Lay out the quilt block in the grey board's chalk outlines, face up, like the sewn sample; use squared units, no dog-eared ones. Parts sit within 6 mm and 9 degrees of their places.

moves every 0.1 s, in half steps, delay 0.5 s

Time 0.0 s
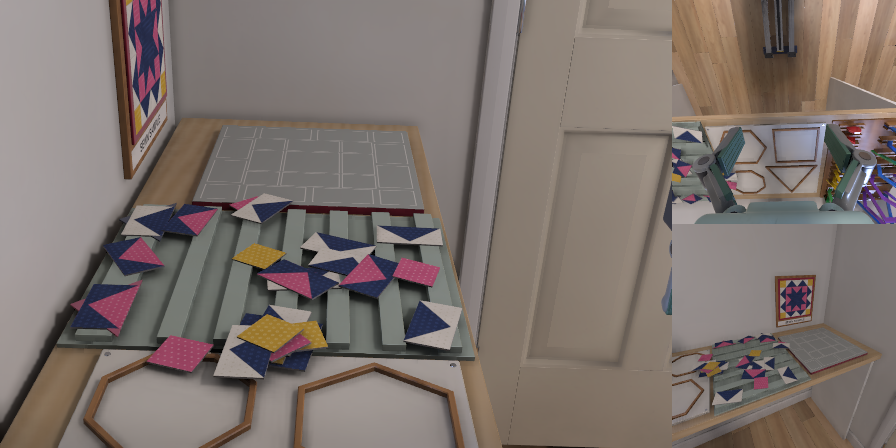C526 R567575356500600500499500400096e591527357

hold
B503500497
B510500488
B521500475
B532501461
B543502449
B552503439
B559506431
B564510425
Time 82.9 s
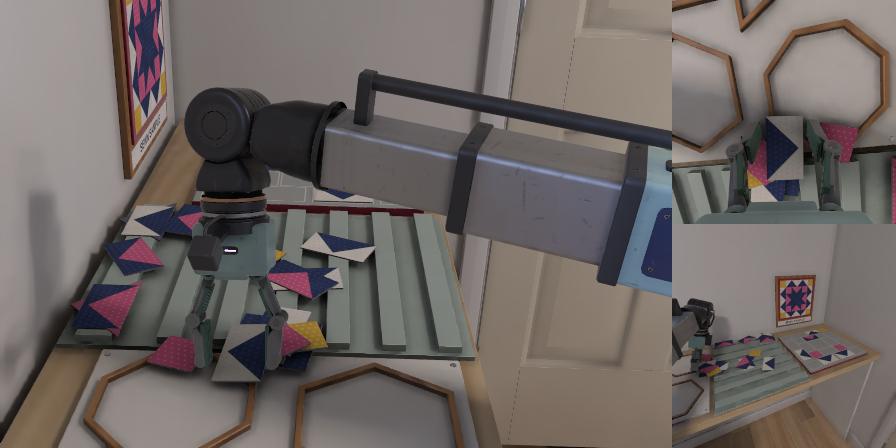C526 R482617412505595470401508511058e503564420

hold
hold
hold
hold
R500500500500500500511
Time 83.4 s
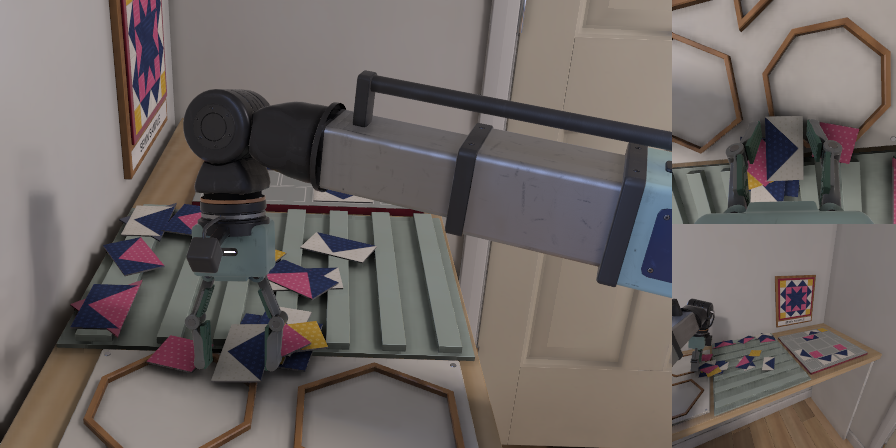C526 R482617412505595471401508511047e503564420

hold
hold
hold
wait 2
R500496500
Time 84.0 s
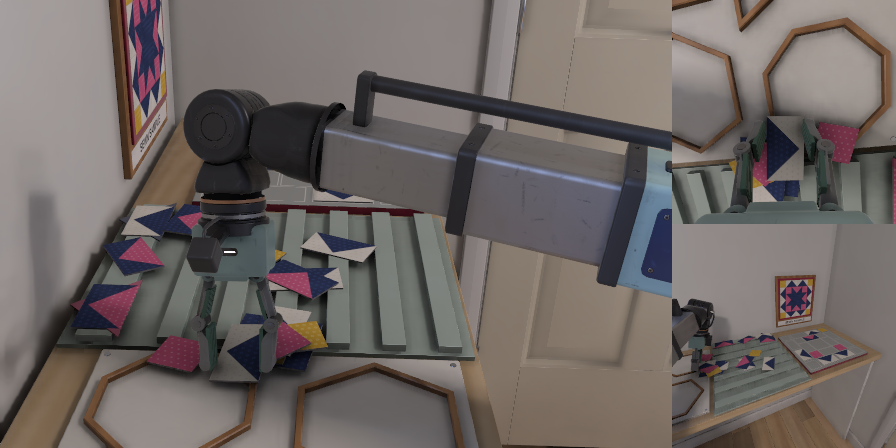C526 R482617412505595471401508511047e503564420

R500488500
R500480500
R500476500
R500478500
R500482500
R500488500
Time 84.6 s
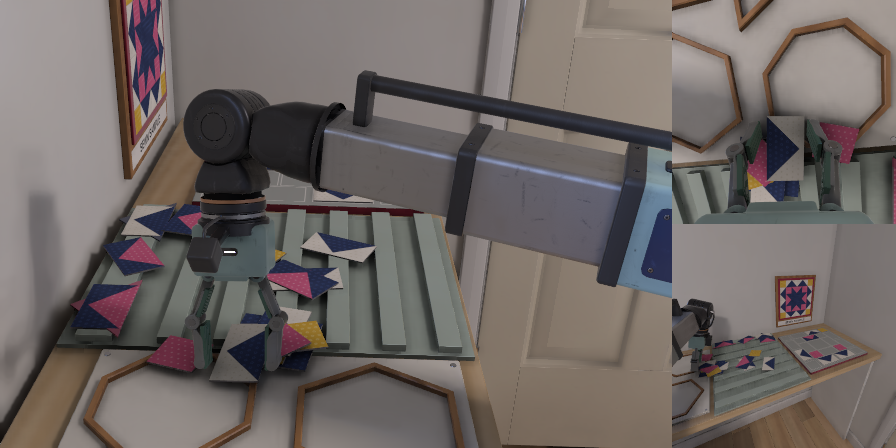C526 R482617412505595471401508511058e503564420

hold
hold
hold
hold
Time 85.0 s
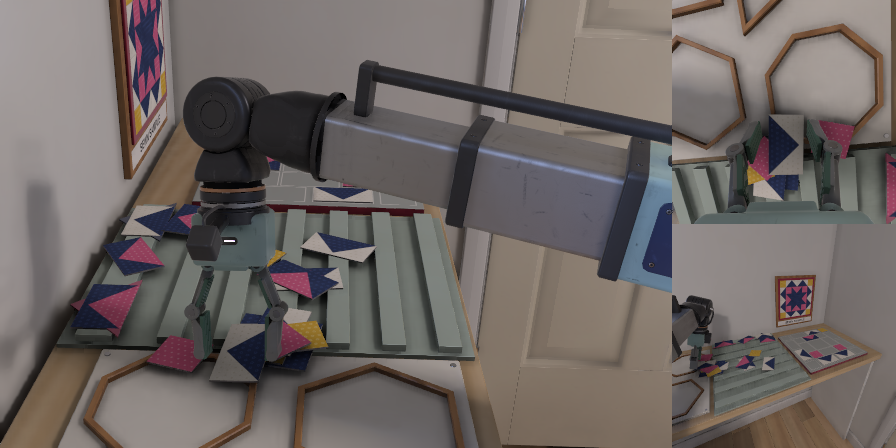C526 R482614412505595471401508511058e503561420

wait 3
R490488501499504502500
R477478503498508503500
R449476508497516510500
R427486511495524513500
R417508513496528516500
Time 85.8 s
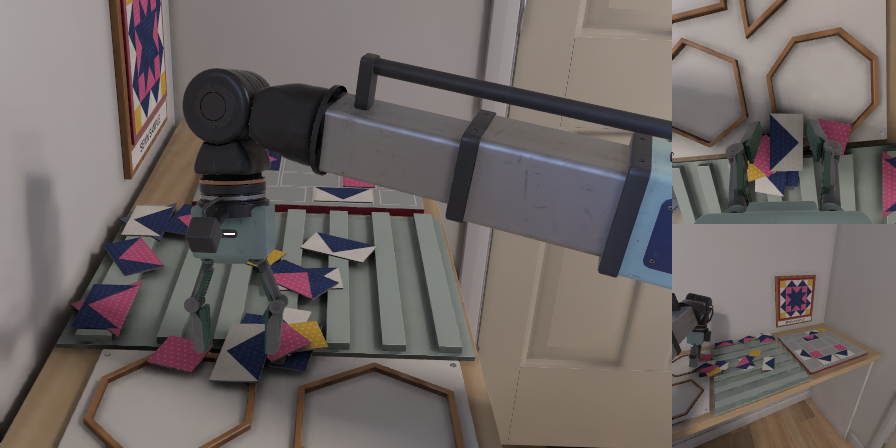C526 R482612412505595471401508511058e503560420

R421524513497526514500
R442530509498520512500
R465528505
R485518503
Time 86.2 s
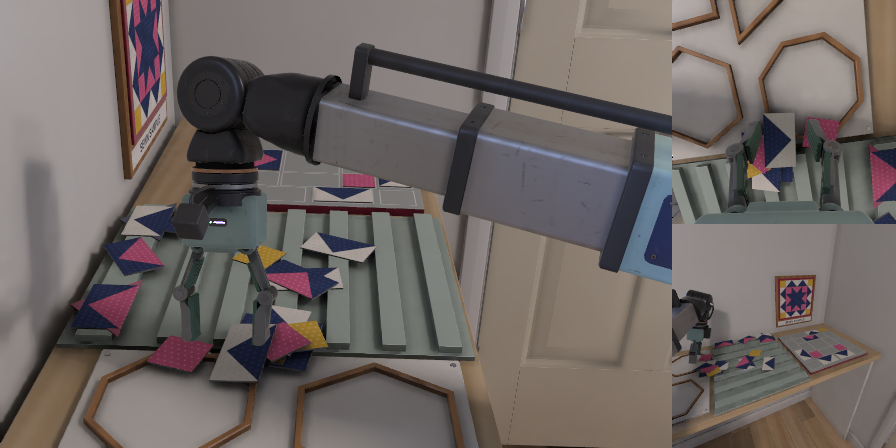C526 R476609412499595469402505518058e500558421

R496510500
hold
hold
hold
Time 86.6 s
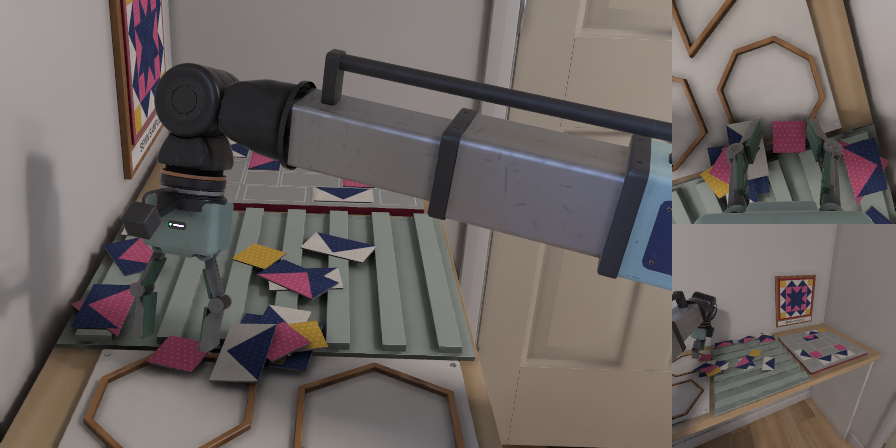C526 R465613414489594468404498530058e495562423

hold
hold
R503488506501498498500
R506476513504492498500
R513468526508484498500
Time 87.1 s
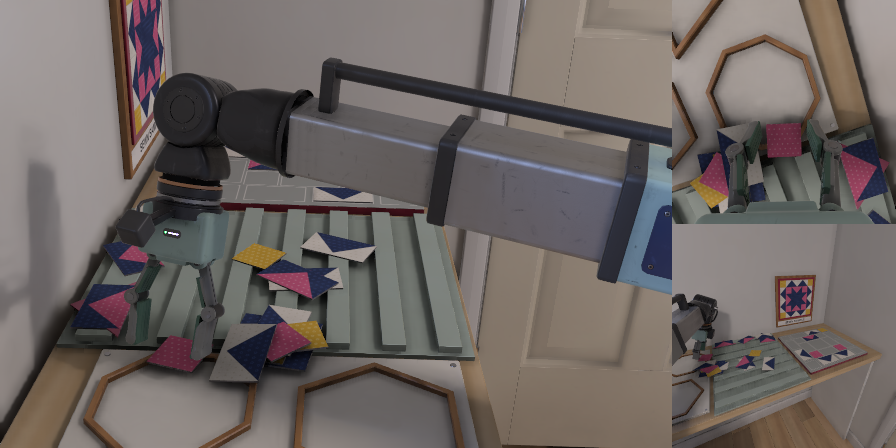C526 R464615414488594468405498530058e495563423

R518468538511474497500
R523474548516466495500
R527480557519460495500
R529486562523458497500
R531488566523456497500
R531492566523456499500
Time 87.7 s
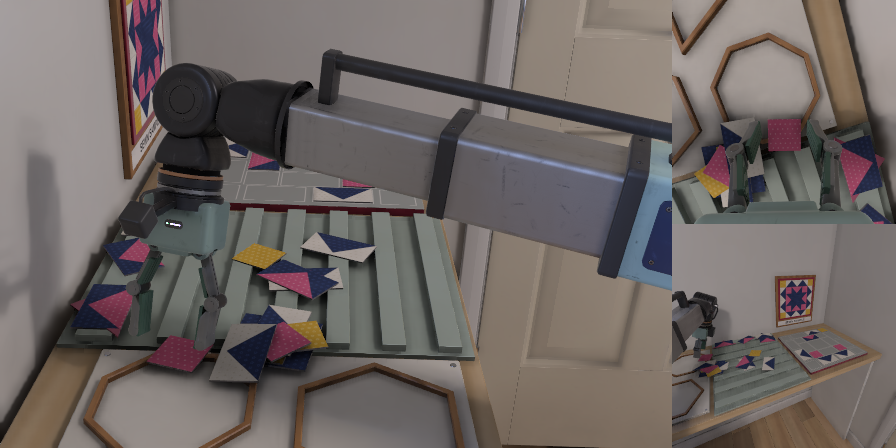C526 R465612416489595469404498527058e494560424

R531496563522456501500
R531500563522456501500
R531502563523456504500
R530502565523456504500
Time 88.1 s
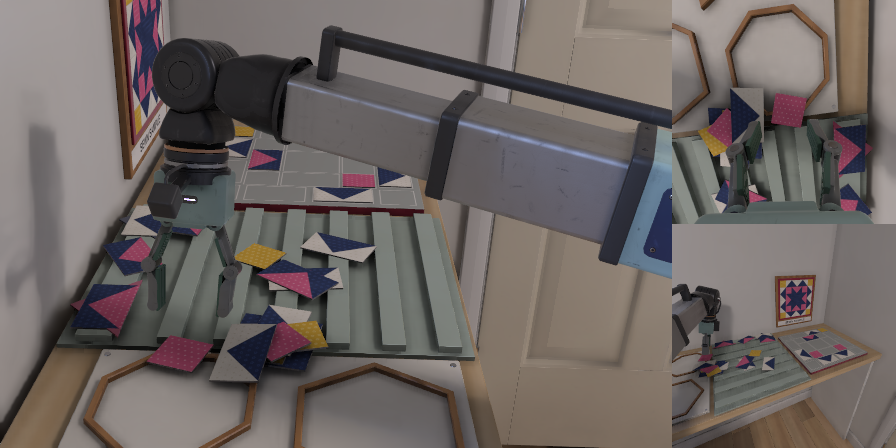C526 R470608425497598479400498504058e494555429

R530504565522456506500
R530506565521456507500
R528508564520456509500
R530510565522456510500
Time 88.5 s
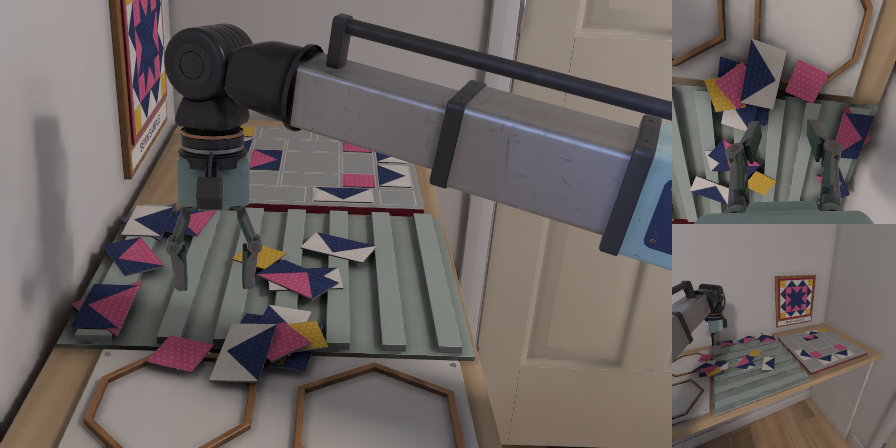C526 R475607436501600491402499479058e497554432

R530512565521456512500
R529514562520456514500
R529518562518458513500
R524520555516462512500
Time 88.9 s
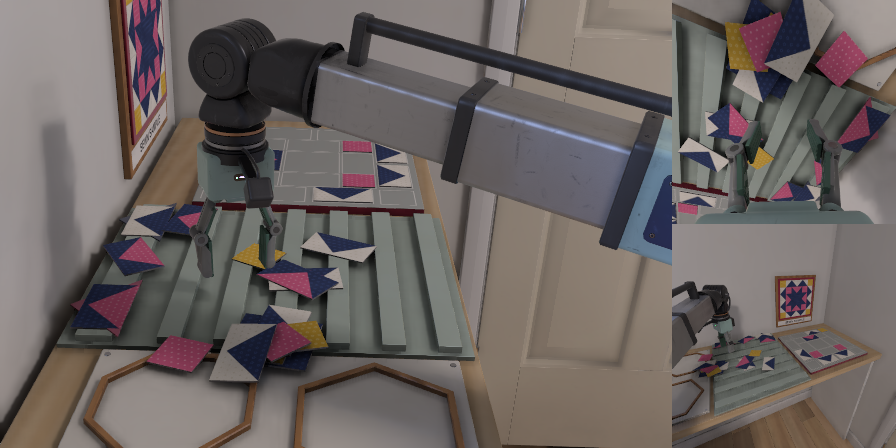C526 R479608446498600502410499456058e504554435

R520522546513468510500
R513520533508478509500
R509518521506486506500
R506512510
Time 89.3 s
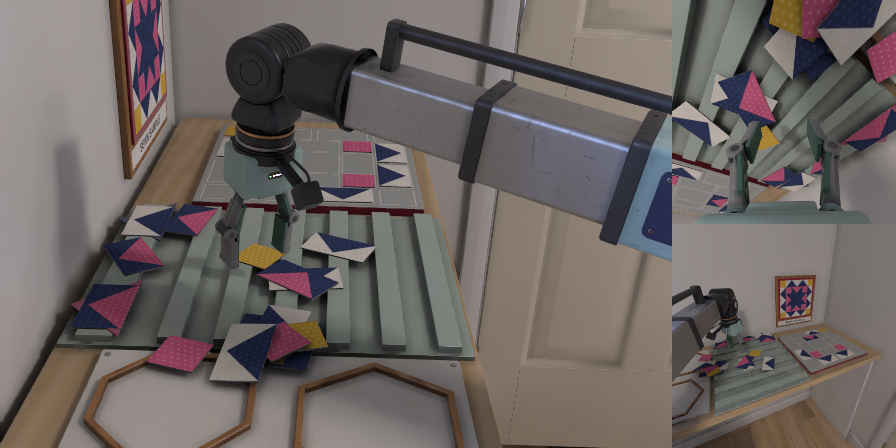C526 R483610455490599511422499437058e510556438

R502508504
hold
hold
hold
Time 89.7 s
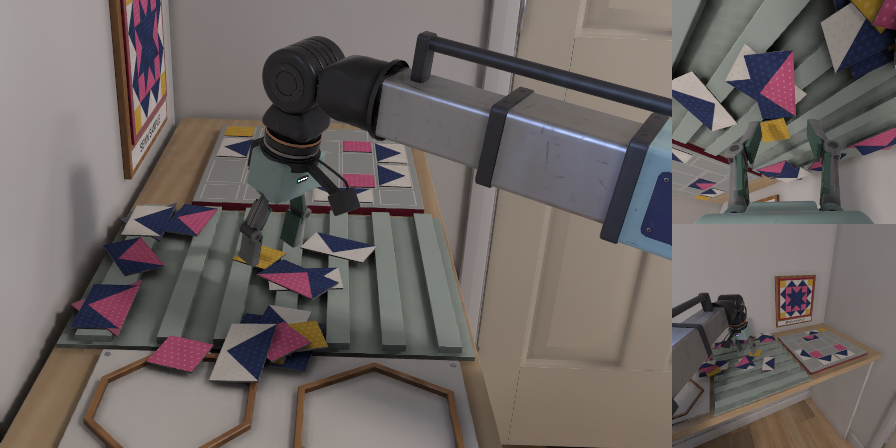C526 R487613464481597515436500423058e519561442

hold
hold
R498508499
R499516497497498501500
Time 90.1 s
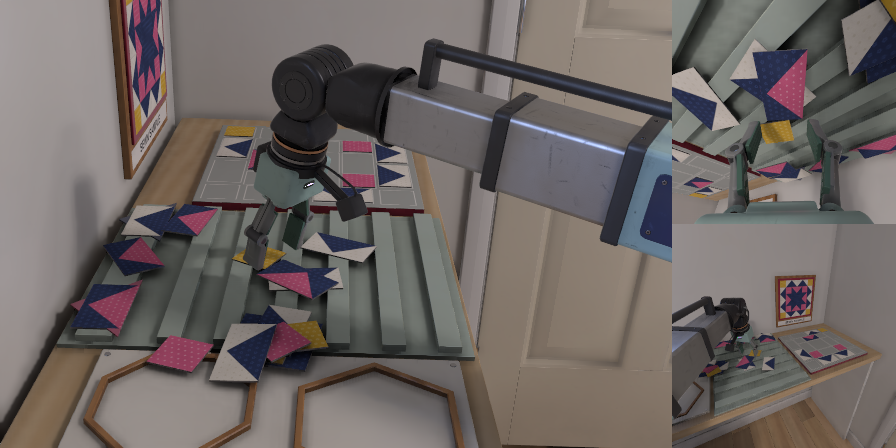C526 R487615465480597516438500422058e520562443

R499522497
R501522498
R500516500
R500512500
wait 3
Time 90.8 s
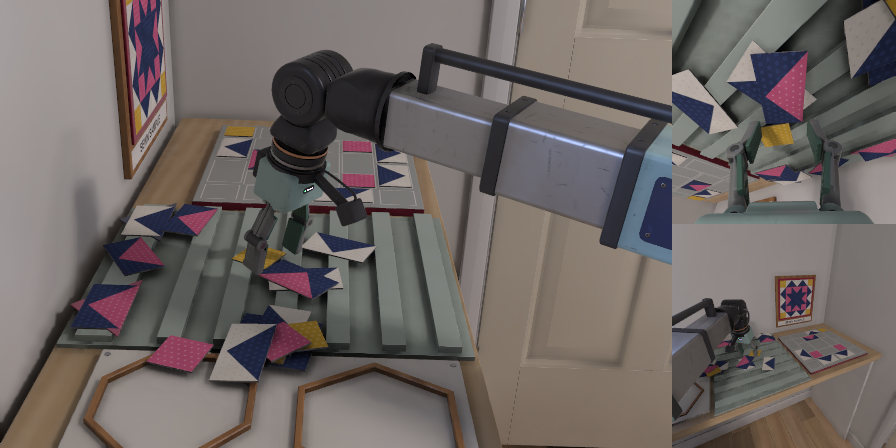C526 R487617464480597515438499421058e520564443

hold
R500500500500500500489
hold
hold
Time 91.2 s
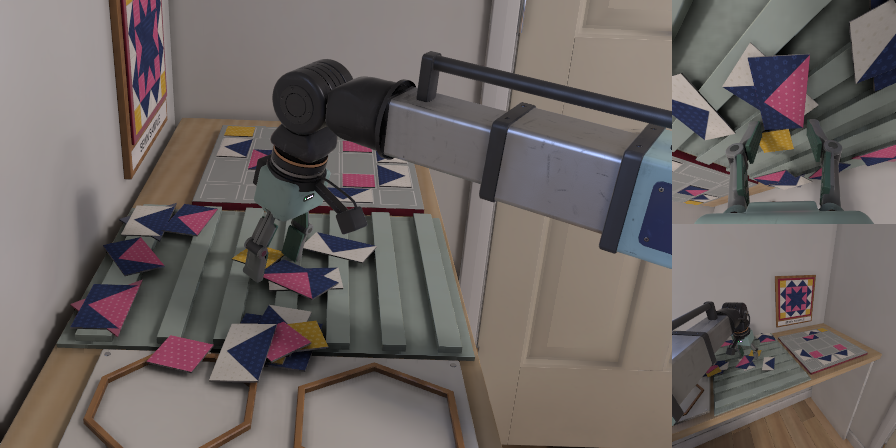C526 R487619464480597515438499421058e520565443

hold
hold
R500500500500500500496
hold
hold
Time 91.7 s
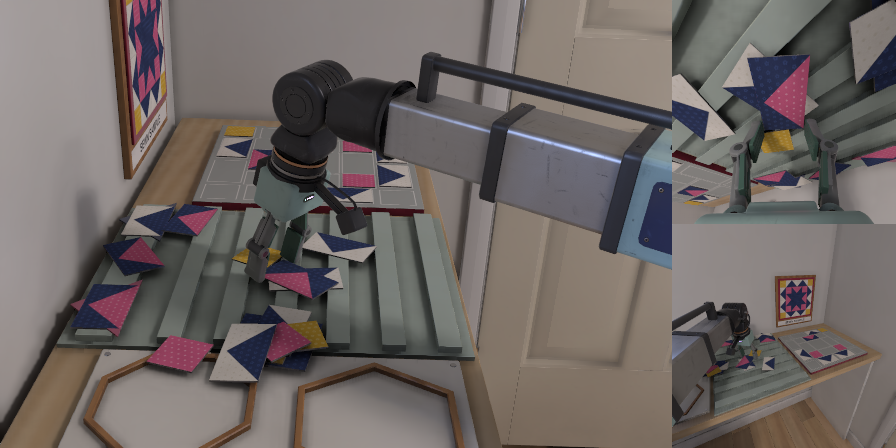C526 R487619464480597515438499421050e520565443

R501488507500498500500
R500474521500496500500
R501464547500488500500
R501462574500482500500
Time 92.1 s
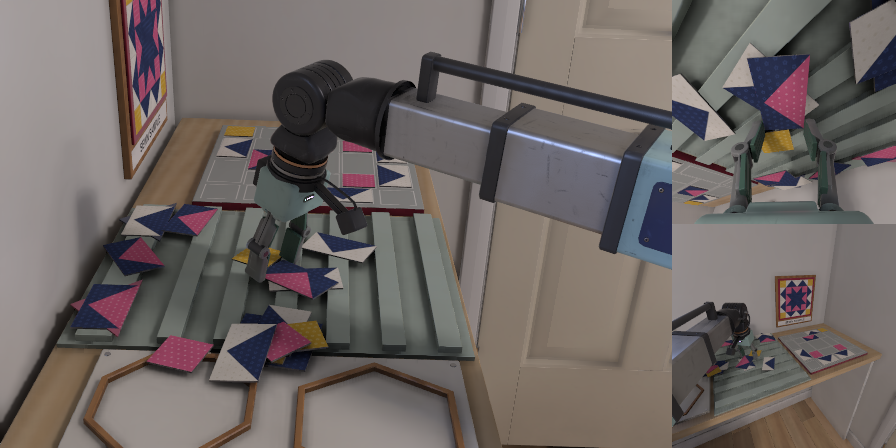C526 R487619464480597515438499421050e520565443

R501466604500474500500
R499472624500468500500
R501480636502466501500
R501486643502464501500
R503492644502464501500
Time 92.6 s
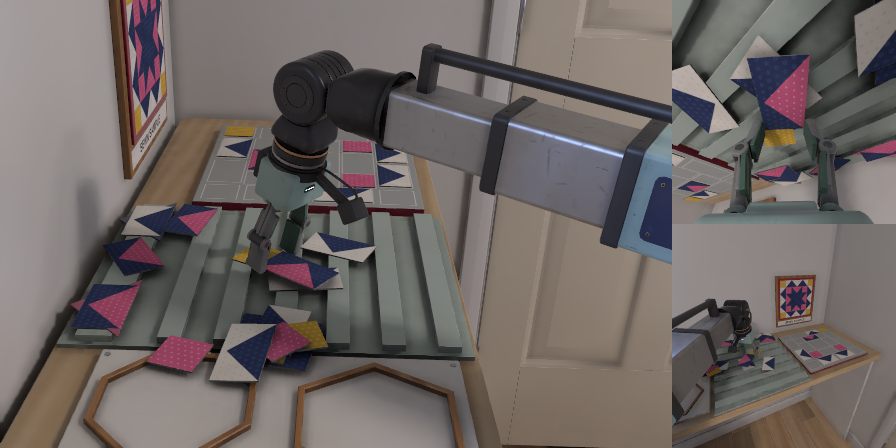C526 R487615468479597514441499419050e520561449

R501498643500464500500
R501504643500464500500
R501508643500464500500
R501512643502464501500
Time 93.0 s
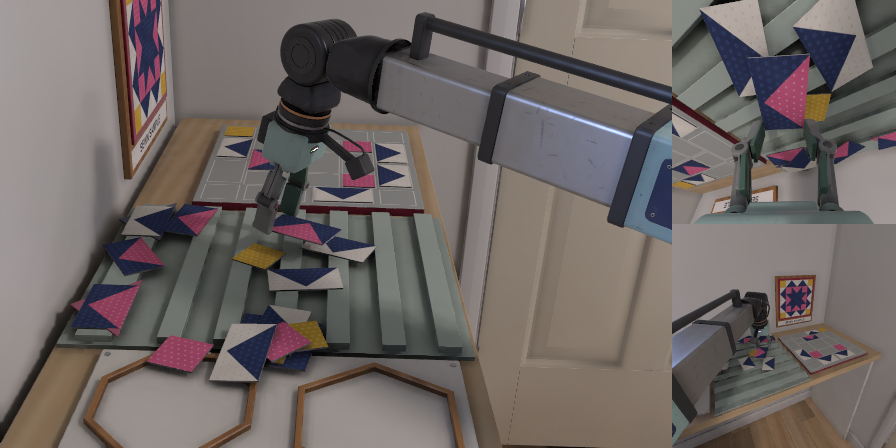C526 R487611488477597510456499410050e519558469

R501516641502464501500
R502522623502470501500
R501526599500474500500
R501526567
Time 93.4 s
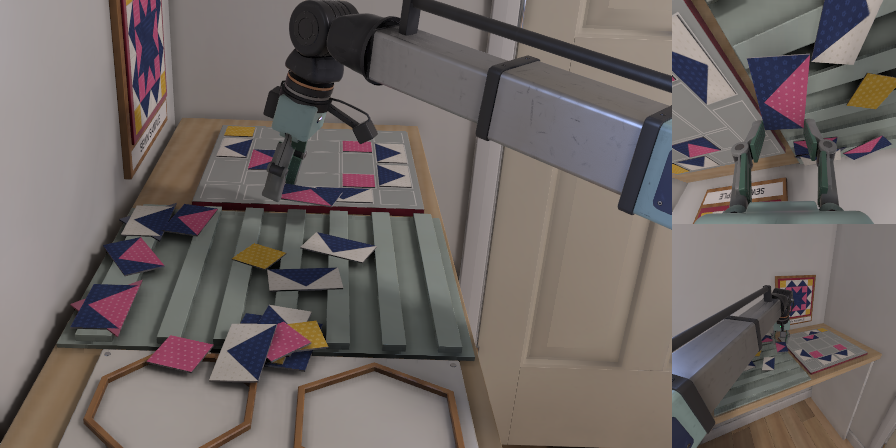C526 R487610508475597506472499404050e518557487

R501522539500490500500
R501516519
hold
hold
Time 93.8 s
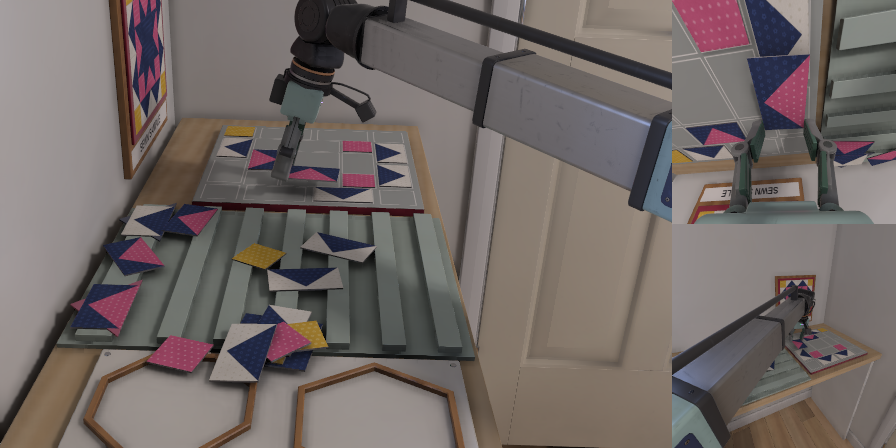C526 R487613533474597501493499400050e517560515

R500502500
hold
hold
hold
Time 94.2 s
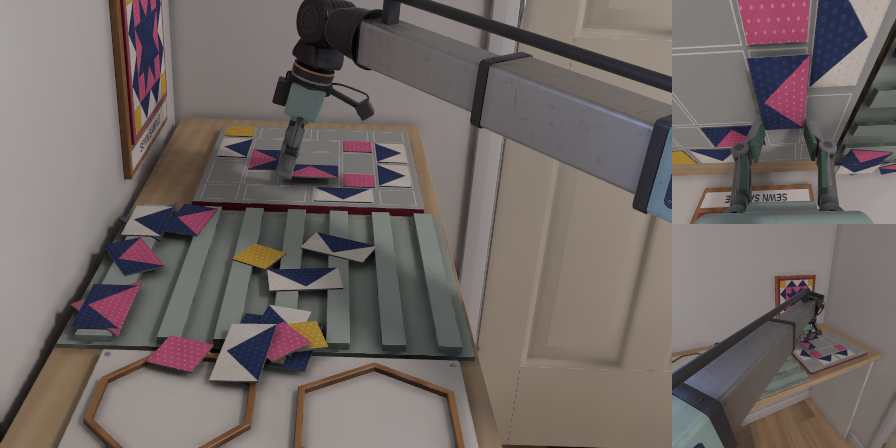C526 R487616539474597499499499400050e517563520

R500506500498500499500
R500512500497502501500
R500514500
R500510500497502501510
R500506500498502499508
hold
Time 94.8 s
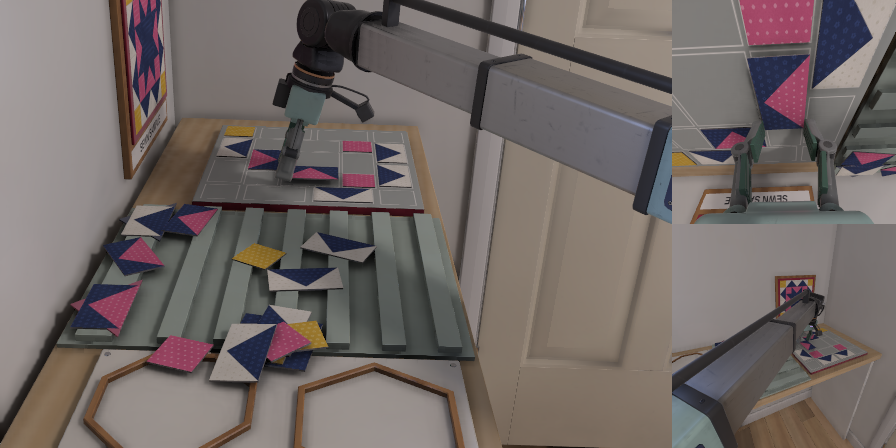C526 R487617539474597499500499400050e517563520

hold
hold
hold
R500486491501498498500
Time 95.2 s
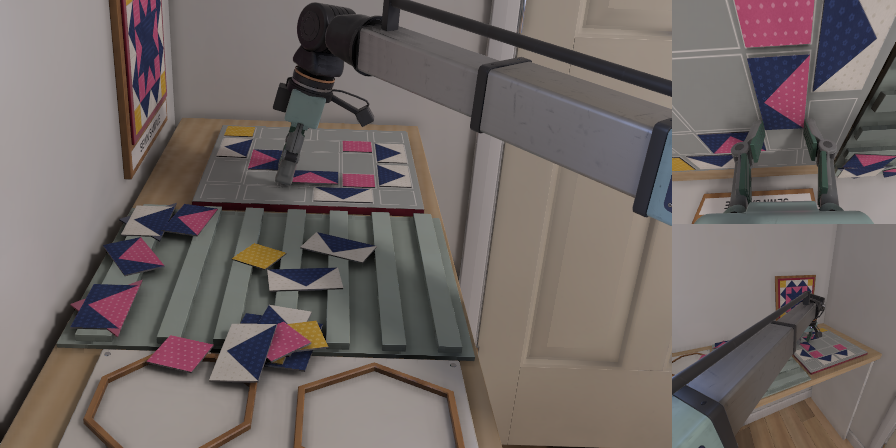C526 R487619539474597498498498400051e517565521

R503474479500498496500
R508462449500496488500
R512460422501496482500
R517466390500494475500
R520472368501494470500
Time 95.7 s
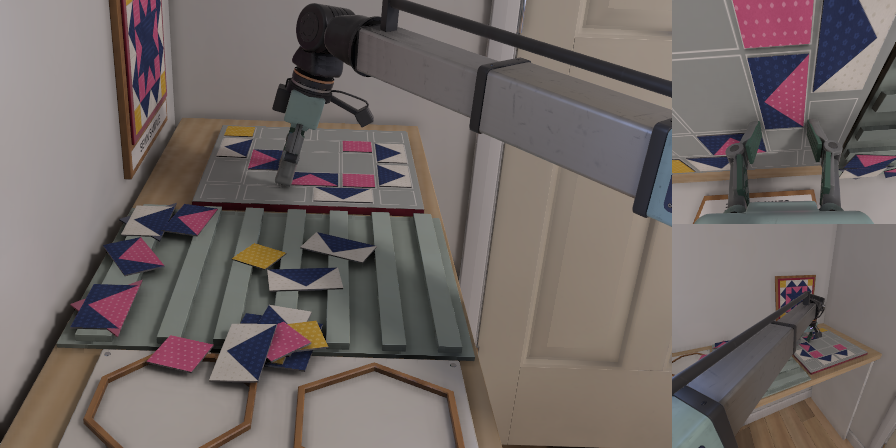C526 R487619539475597498498497400058e517565521

R520478355500494468500
R522484352501492466500
R523490350503492467500
R523496350503492467500
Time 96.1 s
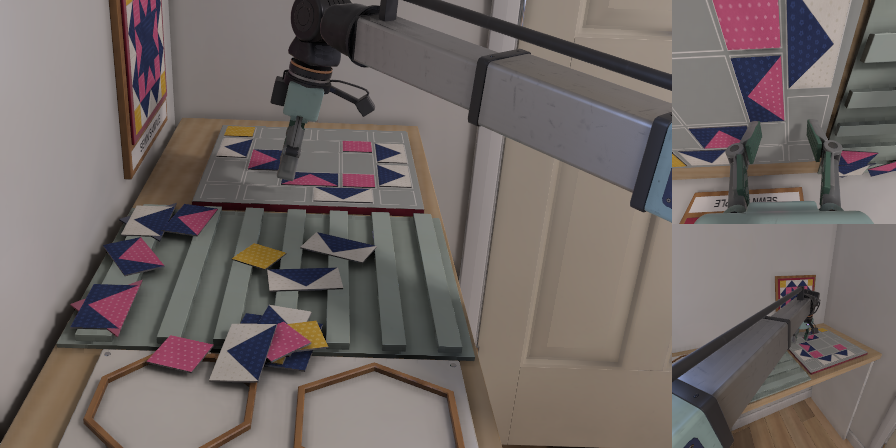C526 R488613531481598498500498400058e515560515

R523498350503492467500
R523502350501492466500
R523508350502492464500
R521512353503492467500
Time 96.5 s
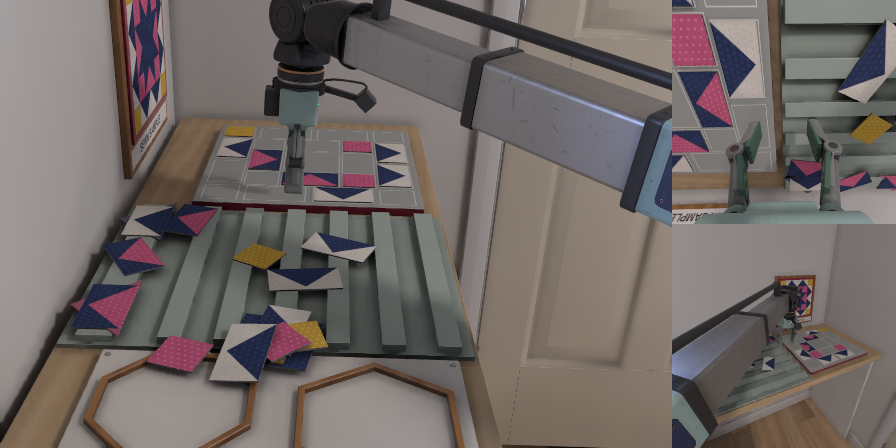C526 R492610506500600499504499400058e510555489

R520518368503494470500
R516520392502494476500
R512520426501496482500
R506518457
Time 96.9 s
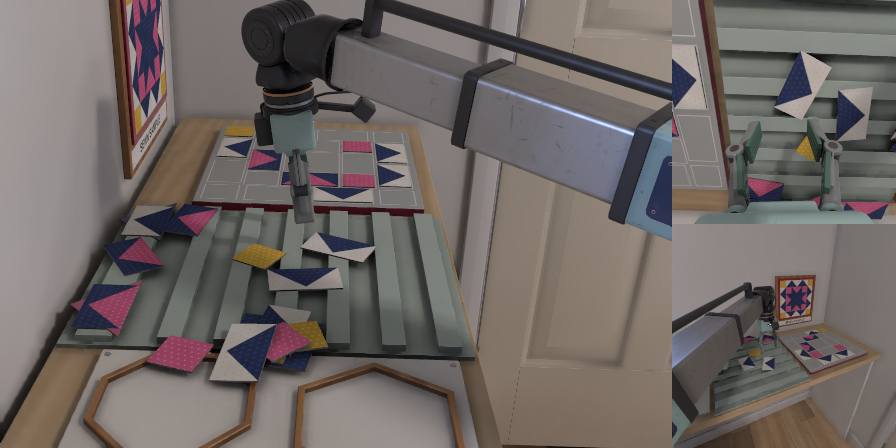C526 R496610484516599501508499400058e507556472

R502512480
R500510491
hold
hold
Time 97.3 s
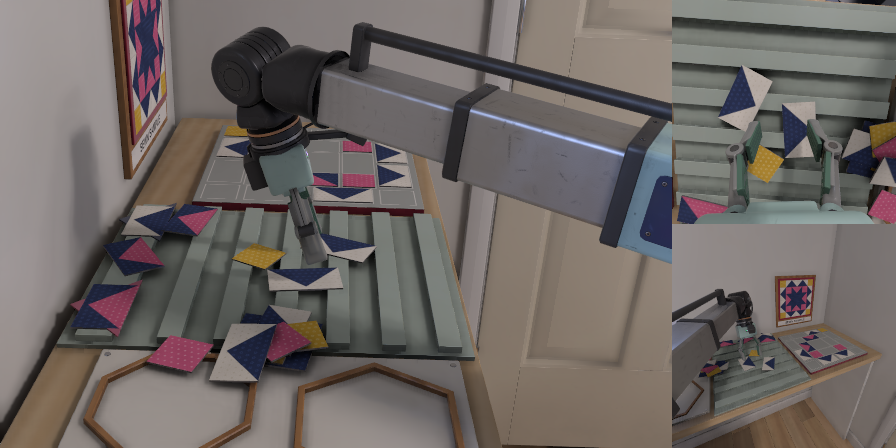C526 R499613464532595504511500401058e503560451

hold
hold
hold
R499508502
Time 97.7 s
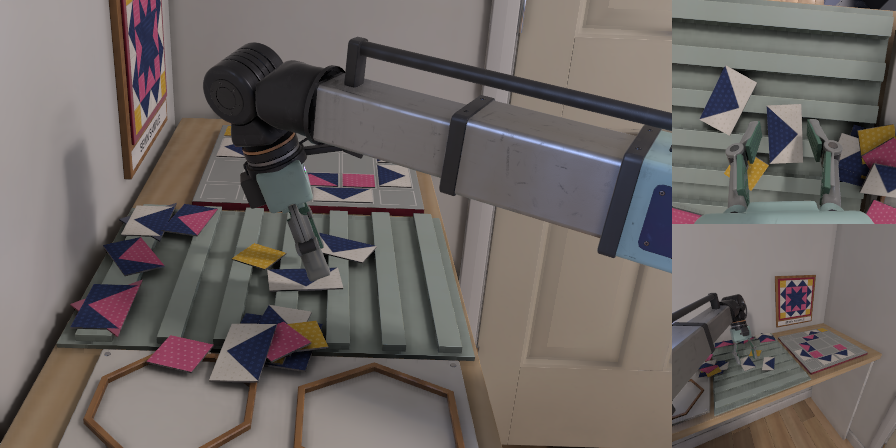C526 R500615460535594504512500401058e502563446

R500516500
R500522500502500501500
R500522500
R500516500
R500512500
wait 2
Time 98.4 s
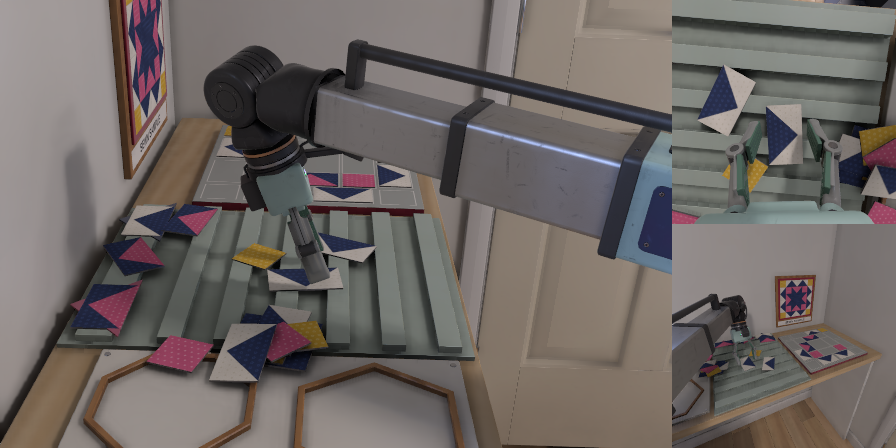C526 R499616460535594504512500401058e502564446

hold
hold
R500500500500500500488
hold
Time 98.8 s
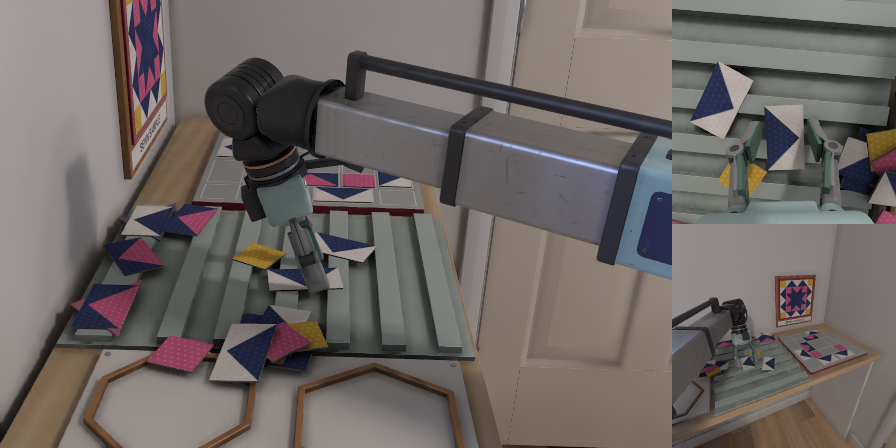C526 R500619460534594504512500401058e502567445

hold
hold
hold
hold
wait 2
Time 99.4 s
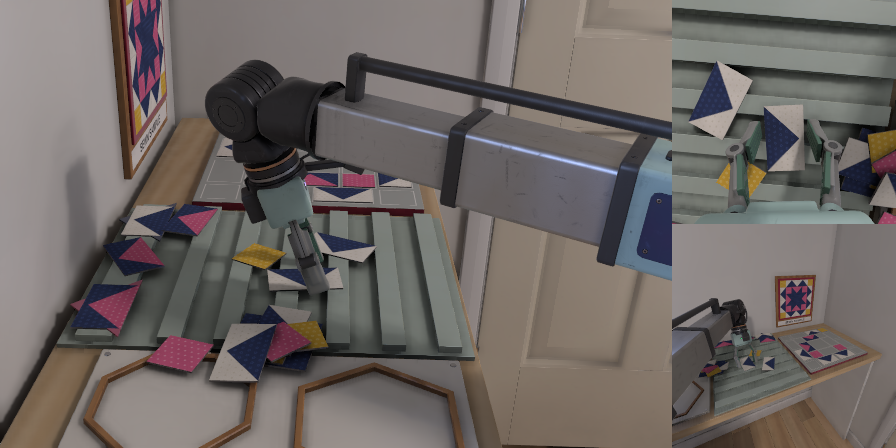C526 R500619460534594505512500401052e502567445

R498486508
R495472520
R491460548500502500500
R485458574500504500500
R479462605500506500500
R476470627500508500500
R473478641501508498500
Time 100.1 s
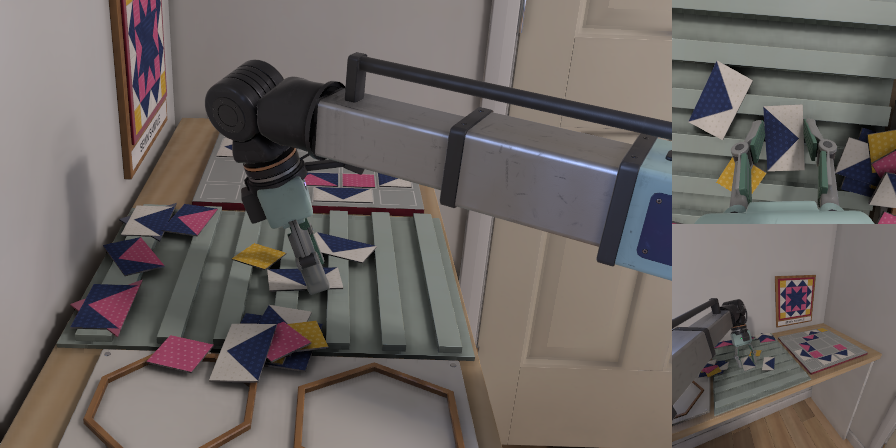C526 R499618460534594505512500401050e502565446

R472486647501508498500
R471494649501508498500
R472500650500510500500
R473508648500510500500
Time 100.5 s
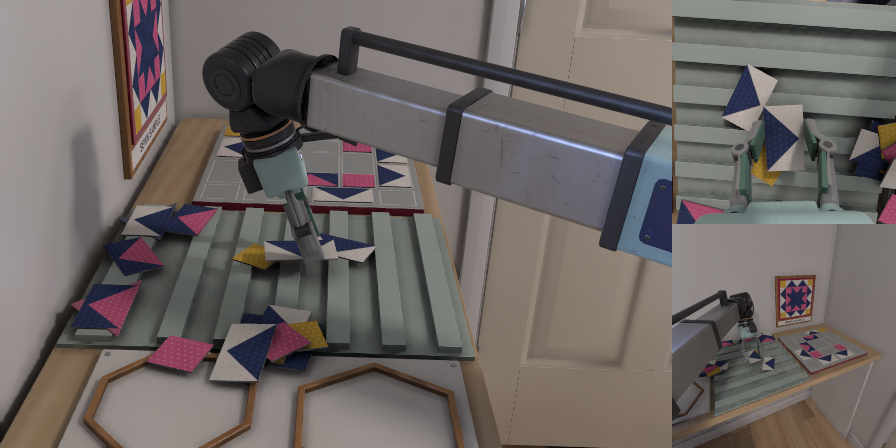C526 R497612472534594504510500400050e498560460

R474514644500508500500
R476522627502506501500
R480526604502506501500
R487528568
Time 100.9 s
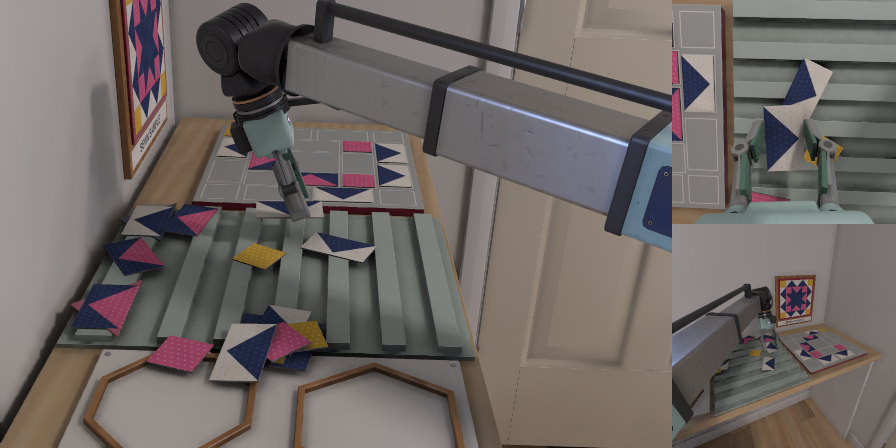C526 R493610493535594502506500400050e493558477

R492524542
R496516519
R499508506
hold
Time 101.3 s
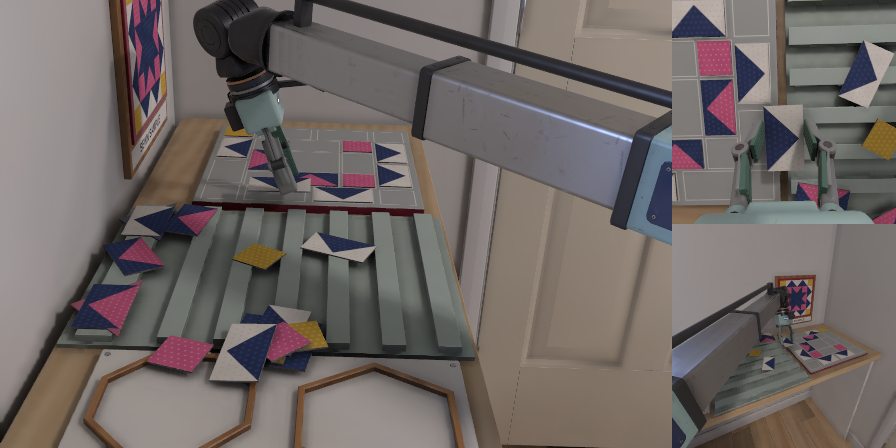C526 R488612518535594500500500400050e486561503

R500502500
hold
hold
hold
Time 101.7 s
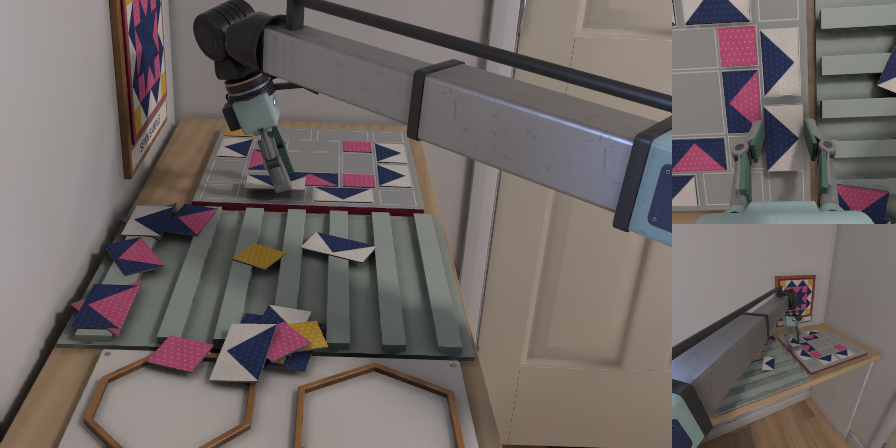C526 R486616525535594500499500400050e485563508

R499506497
R499514497
R499516497
R500514500500500500510
R500508500500500500508
hold
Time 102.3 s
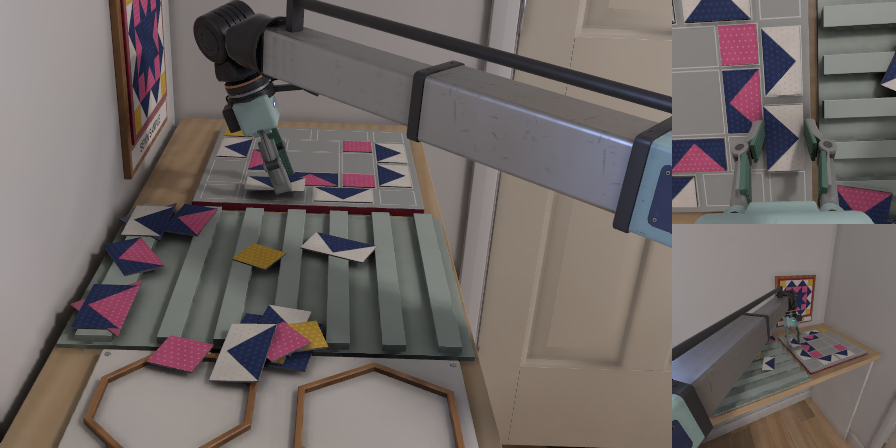C526 R486616525535594500499500400050e485564508

hold
hold
hold
R499488490500504500500
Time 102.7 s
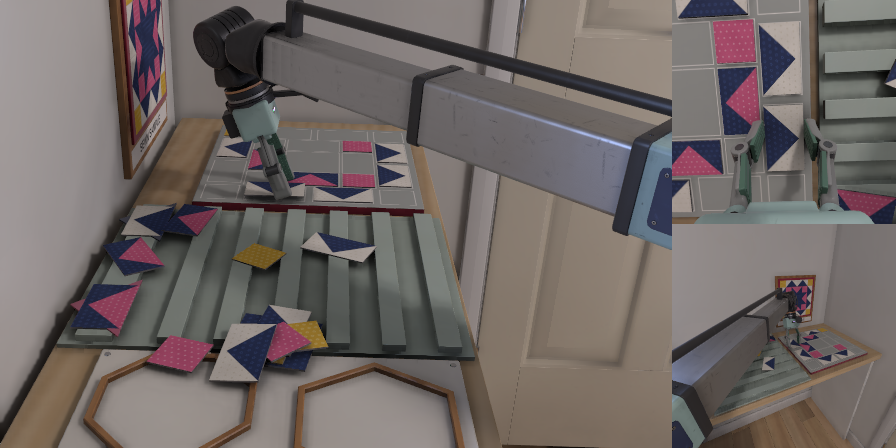C526 R486618525535594500499500400056e485565508

R498476478500510500500
R497468457502520501500
R497466436503530502500
R497470416503540502500
R496474401503546502500
R496480394503550502500
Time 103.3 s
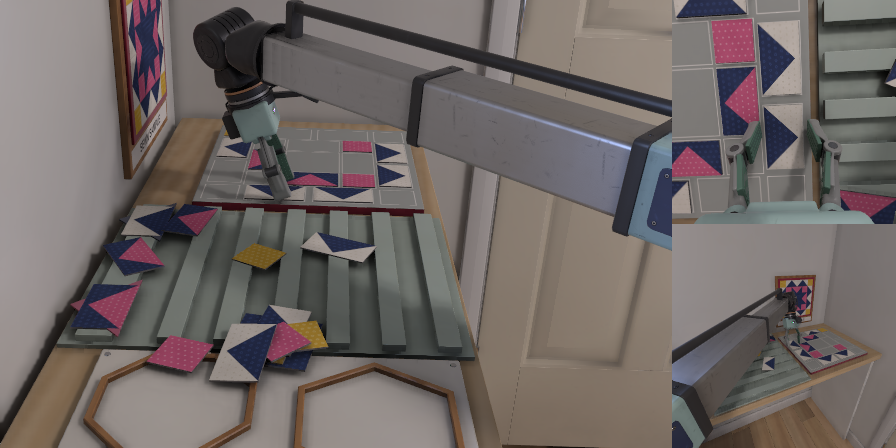C526 R486617524535594499497500400058e485565507

R495484391503552502500
R496486390503552502500
R496488390504552500500
R493490390504552500500
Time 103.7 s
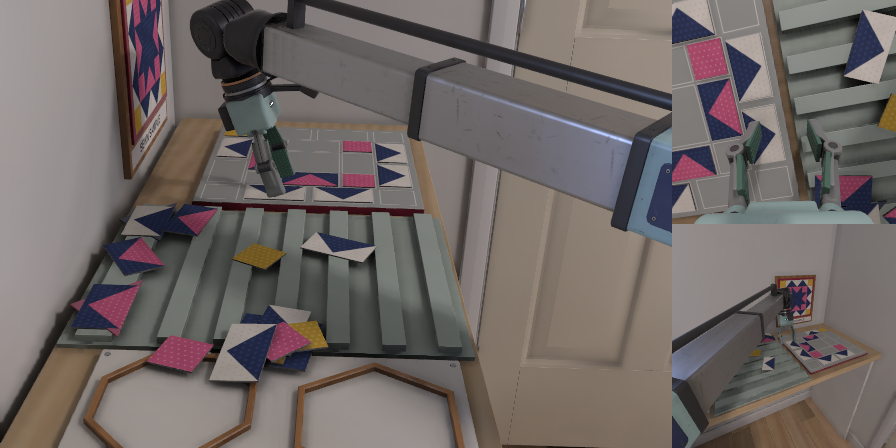C526 R486612512533594495478502402058e486560499

R493492390504552500500
R495492391504552500500
R496494390504552500500
R495496391504552500500
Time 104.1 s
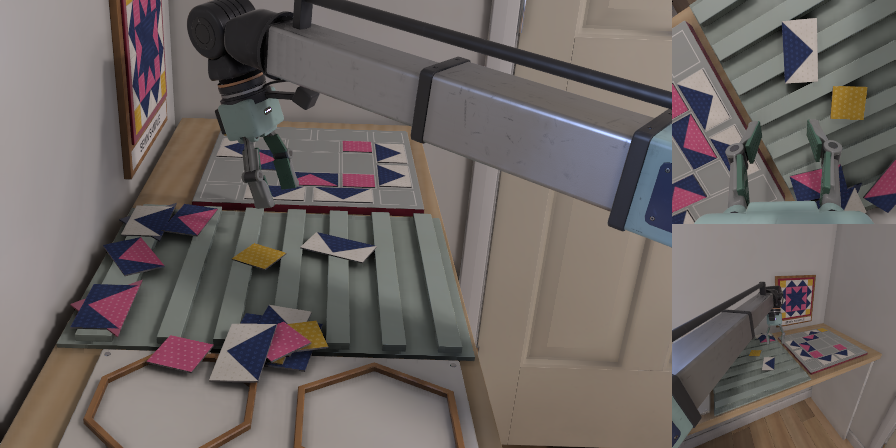C526 R485610494530595488451504413058e488558486

R495498391504552500500
R495500391505554498500
R493500390505554498500
R493502390504552498500
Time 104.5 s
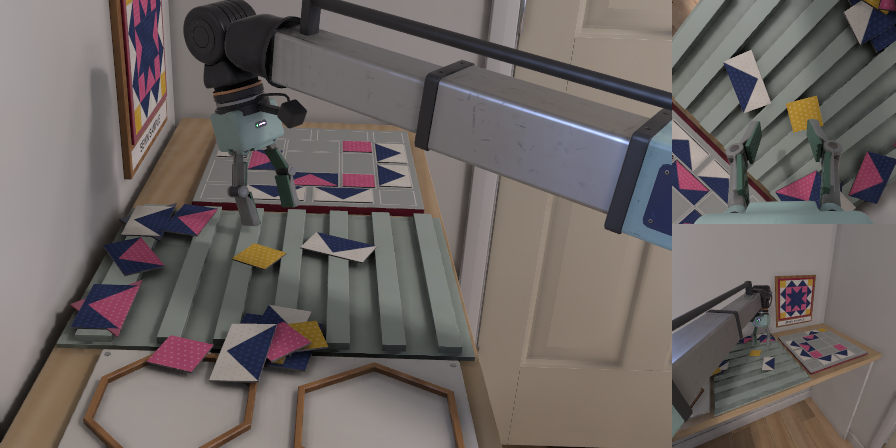C526 R484608477525595483429506430058e490556472

R493502390504552498500
R495504391504552498500
R496506390504552498500
R495508391504552498500
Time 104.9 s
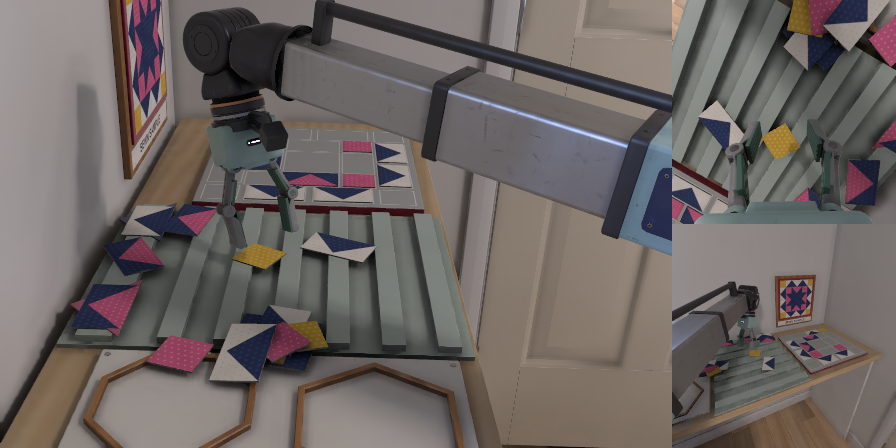C526 R484608459520596480412509454058e494556458

R496512394504552498500
R496514406502546497500
R497516420501538498500
R498516443501528498500
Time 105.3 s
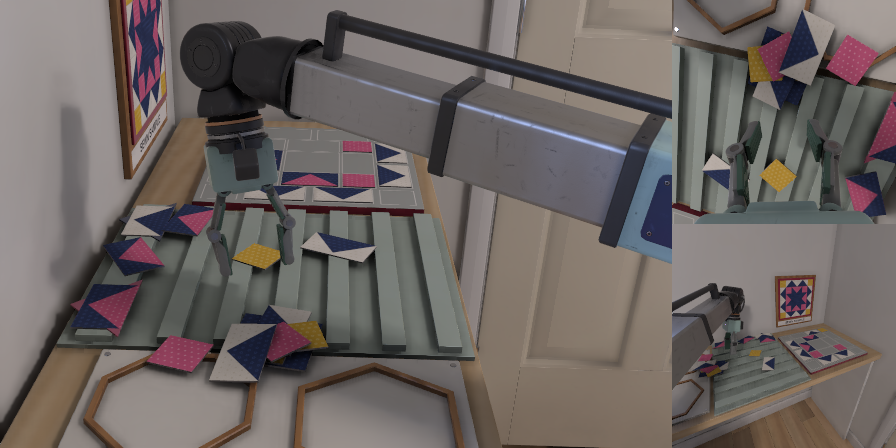C526 R483609442515596477402511482058e496556443

R497516464500518500500
R498512483
hold
R499502497
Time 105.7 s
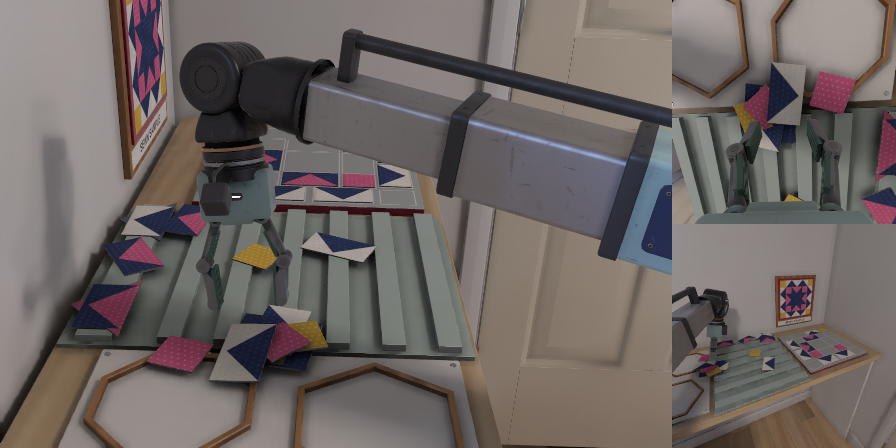C526 R483611426510596475401513508058e499558430

hold
hold
hold
hold
